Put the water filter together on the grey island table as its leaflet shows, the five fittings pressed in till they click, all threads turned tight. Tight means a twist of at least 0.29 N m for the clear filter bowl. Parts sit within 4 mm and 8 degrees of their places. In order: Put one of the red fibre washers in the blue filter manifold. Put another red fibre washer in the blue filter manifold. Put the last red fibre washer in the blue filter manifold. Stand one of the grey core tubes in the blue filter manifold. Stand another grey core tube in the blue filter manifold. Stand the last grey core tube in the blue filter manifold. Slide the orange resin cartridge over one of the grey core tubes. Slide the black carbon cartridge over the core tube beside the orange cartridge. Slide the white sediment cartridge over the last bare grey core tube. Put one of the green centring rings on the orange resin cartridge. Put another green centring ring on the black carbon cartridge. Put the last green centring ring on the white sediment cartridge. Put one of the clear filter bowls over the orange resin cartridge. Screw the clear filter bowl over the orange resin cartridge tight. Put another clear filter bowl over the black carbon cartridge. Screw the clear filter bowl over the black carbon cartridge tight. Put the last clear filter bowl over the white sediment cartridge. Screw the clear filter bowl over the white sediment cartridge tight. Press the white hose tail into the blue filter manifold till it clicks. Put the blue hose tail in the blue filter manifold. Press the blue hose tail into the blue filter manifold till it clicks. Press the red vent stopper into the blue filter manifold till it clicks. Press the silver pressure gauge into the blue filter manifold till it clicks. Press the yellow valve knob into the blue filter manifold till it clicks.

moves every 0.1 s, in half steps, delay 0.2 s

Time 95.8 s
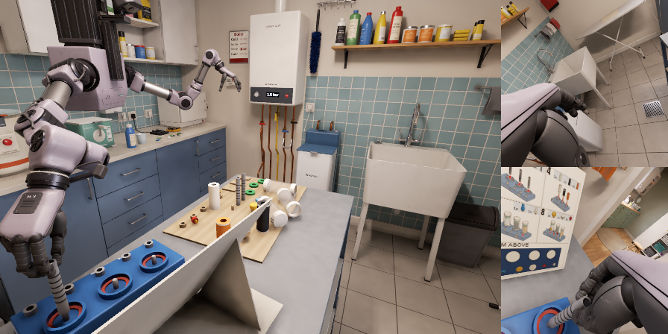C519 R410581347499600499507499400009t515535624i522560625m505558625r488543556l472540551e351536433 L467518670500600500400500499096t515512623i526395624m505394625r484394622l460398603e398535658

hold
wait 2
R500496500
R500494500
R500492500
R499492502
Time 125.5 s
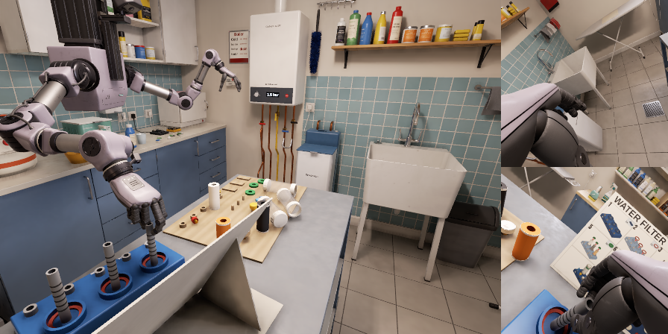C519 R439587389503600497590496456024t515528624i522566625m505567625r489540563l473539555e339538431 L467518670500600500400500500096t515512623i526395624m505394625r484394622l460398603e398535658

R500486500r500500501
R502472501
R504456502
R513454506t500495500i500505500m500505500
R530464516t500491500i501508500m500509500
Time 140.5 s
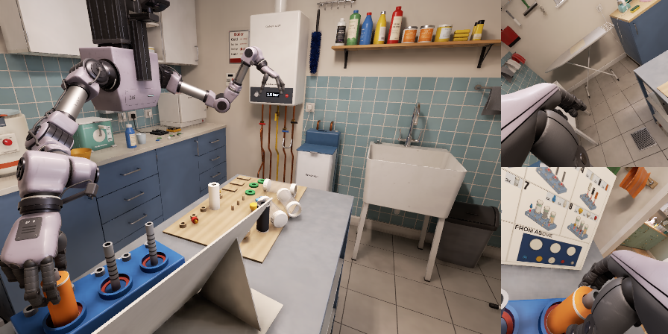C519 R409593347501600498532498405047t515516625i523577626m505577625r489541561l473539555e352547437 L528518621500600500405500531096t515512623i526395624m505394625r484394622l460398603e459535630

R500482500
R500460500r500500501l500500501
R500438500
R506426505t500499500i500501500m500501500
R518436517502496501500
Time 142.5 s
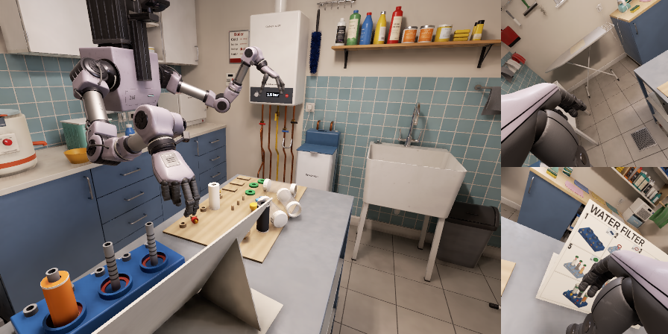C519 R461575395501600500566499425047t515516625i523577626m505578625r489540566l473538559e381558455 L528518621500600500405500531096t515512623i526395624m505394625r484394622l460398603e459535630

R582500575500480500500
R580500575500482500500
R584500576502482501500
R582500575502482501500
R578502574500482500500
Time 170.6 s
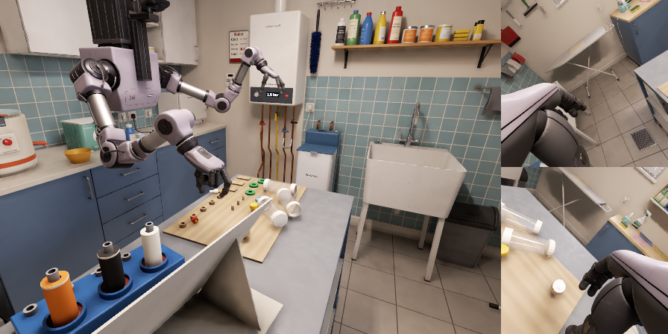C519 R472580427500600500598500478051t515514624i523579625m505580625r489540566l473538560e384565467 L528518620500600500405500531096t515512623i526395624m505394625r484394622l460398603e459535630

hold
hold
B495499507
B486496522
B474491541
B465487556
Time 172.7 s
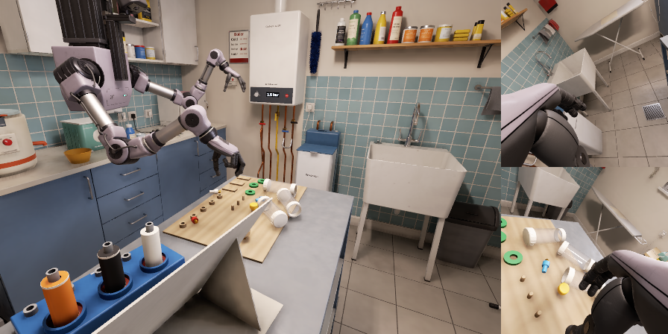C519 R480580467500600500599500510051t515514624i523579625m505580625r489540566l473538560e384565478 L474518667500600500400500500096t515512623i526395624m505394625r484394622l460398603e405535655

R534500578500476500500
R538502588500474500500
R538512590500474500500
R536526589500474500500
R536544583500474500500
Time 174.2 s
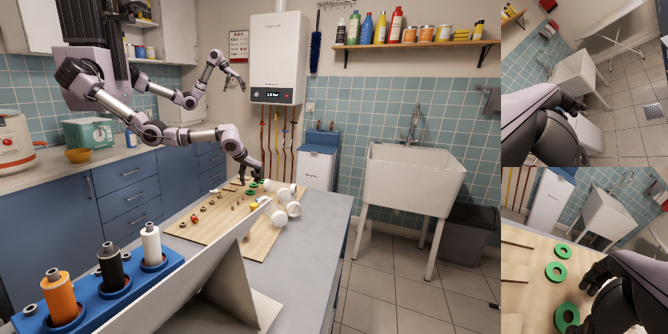C519 R500608513500600500583500556051t515514624i523579625m505580625r489540566l473538560e402554508 L474518667500600500400500500096t515512623i526395624m505394625r484394622l460398603e405535655

hold
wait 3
R500508500
R500516500
R500528500
R502536501
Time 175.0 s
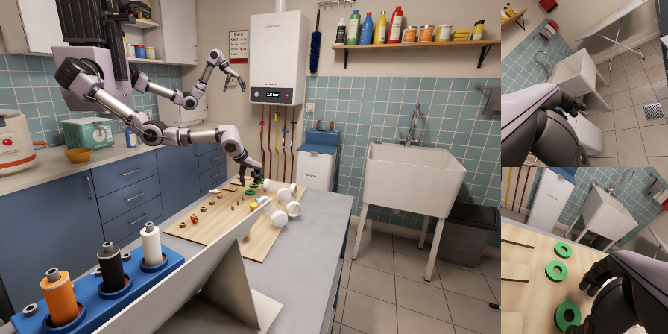C519 R500609513500600500583500556051t515514624i523579625m505580625r489540566l473538560e402554508 L474518667500600500400500500096t515512623i526395624m505394625r484394622l460398603e405535655

R500536500
R500528500t500502500i500499500m500498500
R500520500499500497500t500505500i500495500m500495500
R502510501m500495500
R500506500500500500500t500505500i500495500m500495500
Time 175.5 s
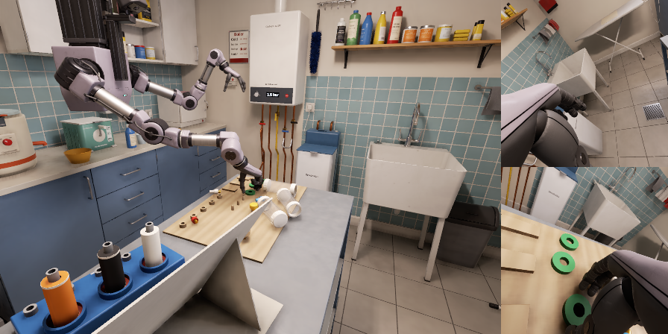C519 R500617513499600500583501556050t515514624i523579625m505579625r489540566l473538560e404552508 L474518667500600500400500500096t515512623i526395624m505394625r484394622l460398603e405535655

R500502500t500504500i500496500m500495500
Ri500496500m500495500
Rt500499500i500496500m500500499
Rt500502499i500501500m500499499
Rt500507499i500499500m500497499r500500499l500500499
R498500499t500512498i500496499m500494499r500500497l500500497
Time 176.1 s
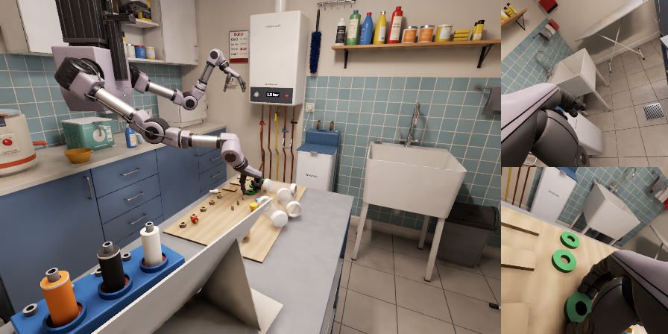C519 R501618513500600500583500556040t515518625i523572625m505574625r489540566l473538560e404551508 L474518667500600500400500500096t515512623i526395624m505394625r484394622l460398603e405535655

R500490500t501514498i500494499m500493498
R500474500m500493498r500500497
R502446501i500494499m500492498r500500497l500500498
R500424500l500500498
R500408500r500500497l500500498
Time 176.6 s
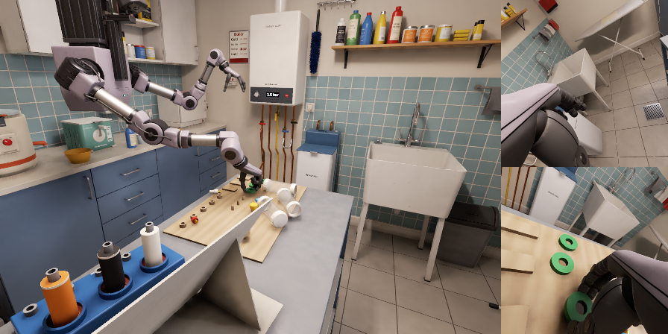C519 R500614512500600500583500556038t515520624i523572625m505573625r489540562l473538557e403552508 L474518667500600500400500500096t515512623i526395624m505394625r484394622l460398603e405535655

R500398500r500501497l500500498
R502394496
R501392489500502500500t501513498m500493498r500501498l500501498
R501398470501508498500
R499406449500514496500r500501498l500501498
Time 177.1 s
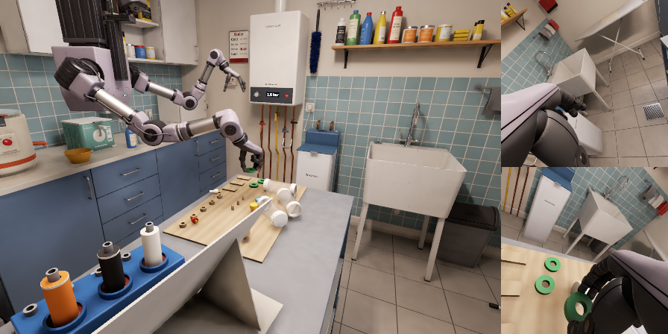C519 R500589512501600500583500555038t515520624i523572625m505572625r488541558l473538554e403554508 L474518667500600500400500500096t515512623i526395624m505394625r484394622l460398603e405535655

R500430425499522493500
R498448409498526490500
R497474406498526490500r500501499l500501499
R498490415497524492500
R497500439498518495500
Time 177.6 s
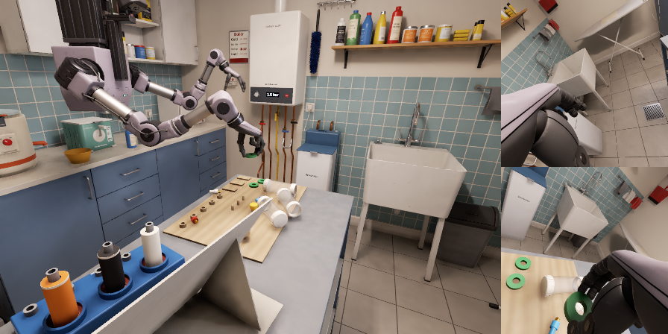C519 R500570495507600498591494540038t515520624i523572625m505572625r488542556l472539552e403553501 L474518667500600500400500500096t515512623i526395624m505394625r484394622l460398603e405535655

R501500461500512496500
R501500483
R501500494498502499500
hold
hold
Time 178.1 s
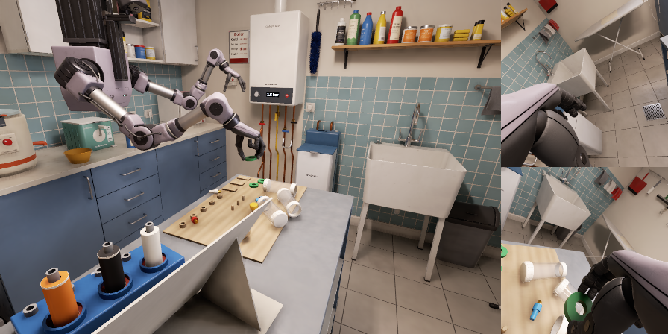C519 R500569483511599497595491529038t515520624i523572625m505572625r488543555l472540551e401555493 L474518667500600500400500500096t515512623i526395624m505394625r484394622l460398603e405535655

B500499499
B498494491
B494485478
B489474461
B485464447
B482457437
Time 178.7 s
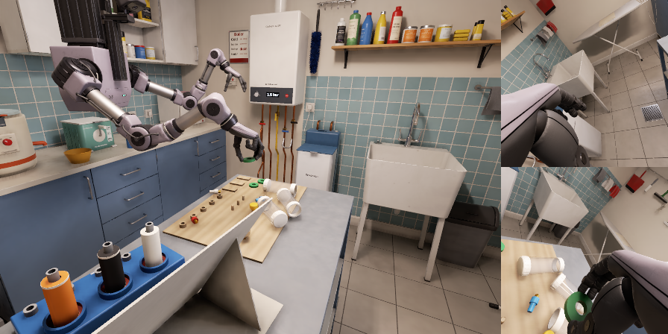C519 R497569476511599495596491526038t515520624i523572625m505572625r488543555l472540551e398555489 L476518660500600500400500503096t515512623i526395624m505394625r484394622l460398603e406535650

R498500499 B480453431
B479452428
B479453430
B480456434
B484463444
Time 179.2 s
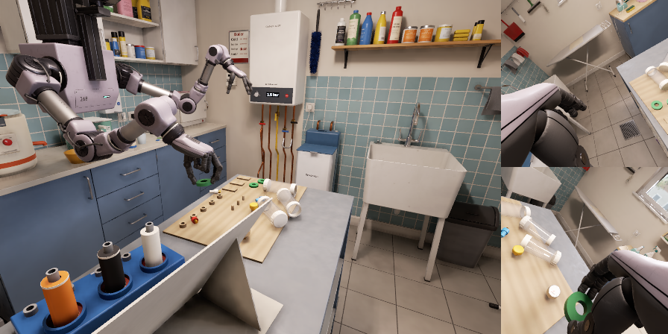C519 R462569417510599493599491504038t515520624i523572625m505572625r488543555l472540551e368555452 L484518601500600500403500526096t515512623i526395624m505394625r484394622l460398603e414535607

B488472457
B492482472
hold
hold
hold
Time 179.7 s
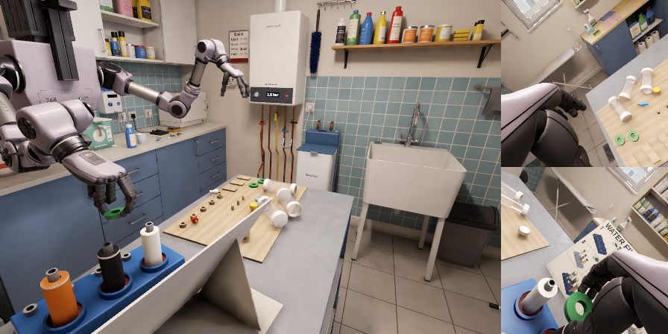C519 R424569376508599492598491485038t515520624i523572625m505572625r488543555l472540551e339555429 L479518554500600500410500543096t515512623i526395624m505394625r484394622l460398603e412535573

hold
hold
hold
R495500491498504499500
R489500477498508499500
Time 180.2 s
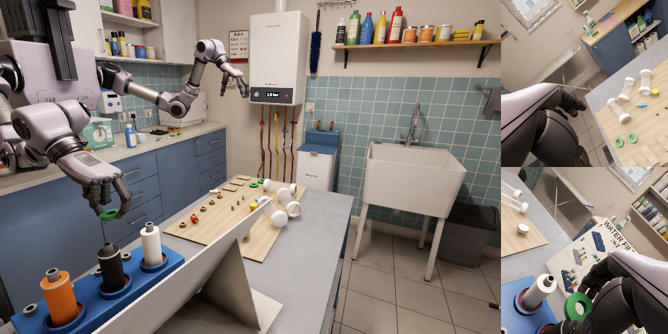C519 R424569376508599491598491485038t515520624i523572625m505572625r488543555l472540551e338555429 L480518554500600500410500543096t515512623i526395624m505394625r484394622l460398603e412535573

R476500456497514497500
R466500436494518493500
R457502421492524494500
R455506415492526494500
R459514422492526494500
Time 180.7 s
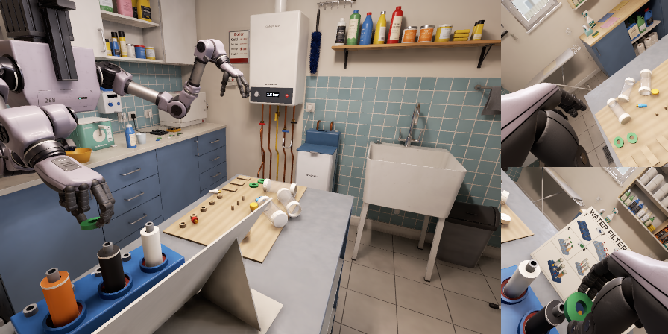C519 R418569365510599487596487474038t515520624i523572625m505572625r488543555l472540551e334556425 L480518554500600500410500544096t515512623i526395624m505394625r484394622l460398603e412535573

R466524436493520497500
R478534457495514497500
R488536474496508498500
R495530491
R498518499
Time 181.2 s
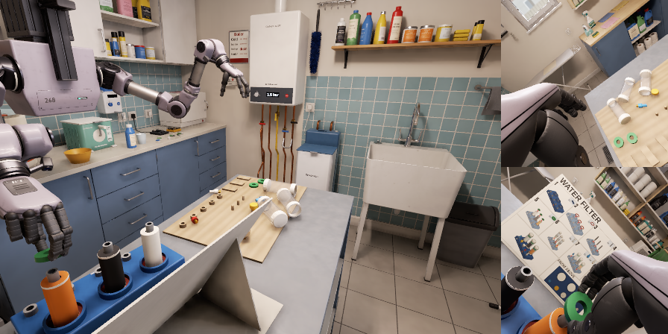C519 R409575349510597480589482458038t515520624i523572625m505572625r488543555l472540551e326557419 L480518553500600500410500544096t515512623i526395624m505394625r484394622l460398603e412535573

hold
R502502501
R502500501t502513498i499494499m500494499
hold
hold
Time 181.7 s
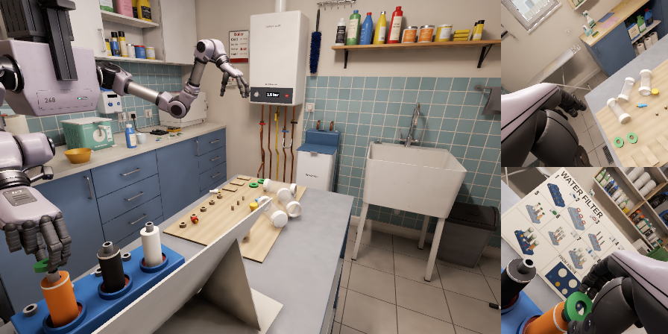C519 R409578348510597479589482458038t515520624i523572625m505572625r488543555l472540551e325558419 L480518554500600500410500543096t515512623i526395624m505394625r484394622l460398603e412535573

hold
hold
hold
hold
R502500501
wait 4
R498504499
R498506499499500502500
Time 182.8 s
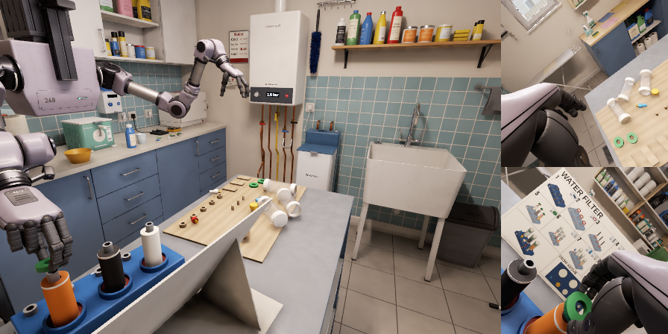C519 R409578348510597479589482458038t516520624i523572625m505573626r488543555l472540551e326558420 L480518554500600500410500544096t515512623i526395624m505394625r484394622l460398603e412535573

R498506499
R500504500
R498506499
R500506500t500512498
R501504498
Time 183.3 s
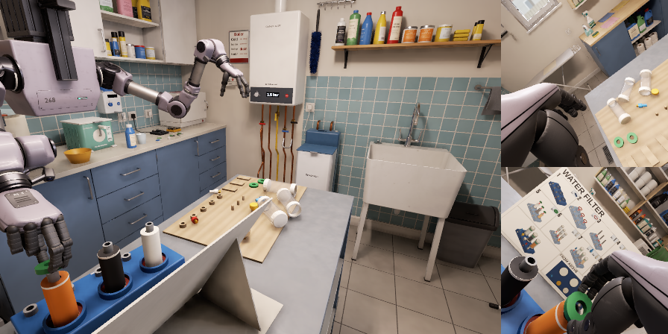C519 R409580348510597479589482458038t516520624i523572625m505573626r488543555l472540551e325559420 L480518554500600500410500543096t515512623i526395624m505394625r484394622l460398603e412535573

R501502498
R501502498
R501502498
R502500496
R502500496502500501500
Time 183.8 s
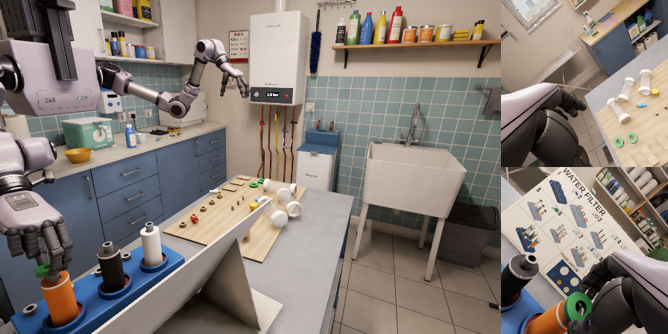C519 R409581348510597479589482458038t515520624i523572625m505573626r488543555l472540551e325559420 L480518554500600500410500544096t515512623i526395624m505394625r484394622l460398603e412535573

R502502496505500503500
R501504498510500507500
R501504498512500508500
R502504496513500506500
R502506496515500507500
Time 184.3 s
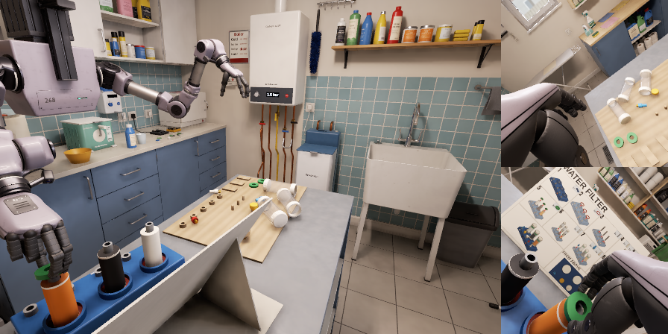C519 R409581347507598484589487457038t515520624i523572625m505573626r488543555l472540551e327556419 L480518554500600500410500543096t515512623i526395624m505394625r484394622l460398603e412535573

R501506498515500507500
R503506499513500506500
R501508498510500507500
R501508498507500503500
R500510500504500502500
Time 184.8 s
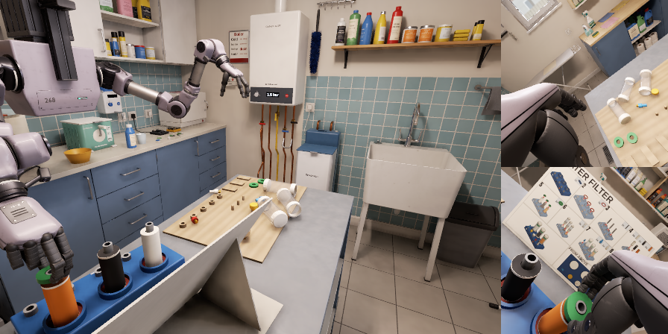C519 R409583347501600496590497456038t515520624i523572625m505573626r488543555l472540551e331550416 L480518554500600500410500543096t515512623i526395624m505394625r484394622l460398603e412535573

R500512500
R503508499
hold
hold
hold
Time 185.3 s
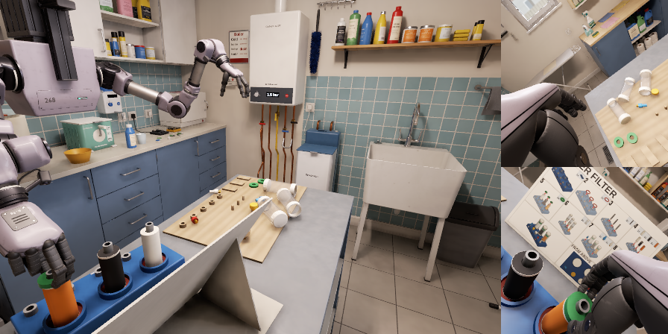C519 R410585347500600499590500456038t515520624i523572625m505573626r488543555l472540551e333548415 L480518553500600500410500544096t515512623i526395624m505394625r484394622l460398603e412535573

hold
hold
R499502502
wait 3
Rt501506499i500497499m500497499
Rt500501500i500499500m500499500
Rt500499500i500501500m500501500
hold
Rt500499500i500501500m500501500
Rt500499500i500502500m500501500
Rt500495500i500505500m500506500r500500501
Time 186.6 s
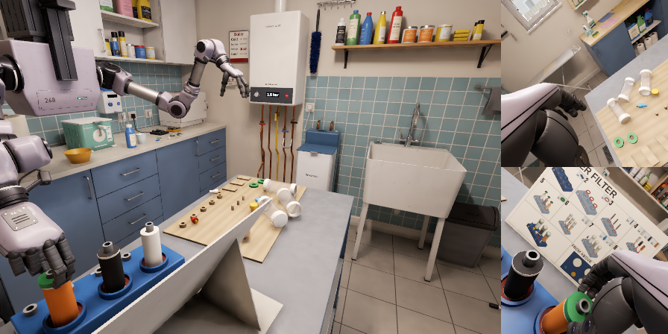C519 R410585347500600499590500456041t515518624i523573625m505574626r488543555l472540551e333548415 L480518554500600500410500543096t515512623i526395624m505394625r484394622l460398603e412535573

Rt500496500m500505500r500498505l500499504
Rt500498500r500497506
Rm500500499r500497507l500499504
Rr500499506l500499504
Rl500499504
R500494500
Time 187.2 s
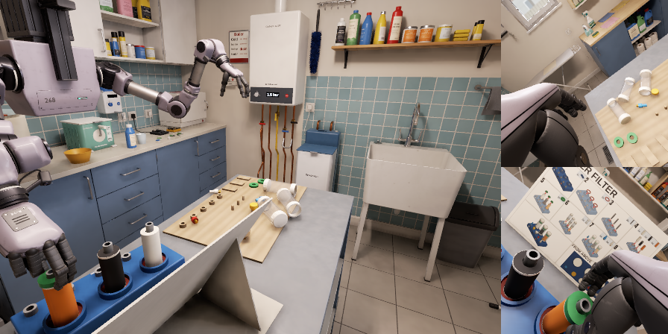C519 R410586347500600499590500456050t515514624i523578625m505579626r489540561l473539555e333548415 L480518554500600500410500543096t515512623i526395624m505394625r484394622l460398603e412535573

R498486499r500500501l500499502
R501470503
R505452509
R512444526t500499500i500501500m500501500
R523450546502498501500
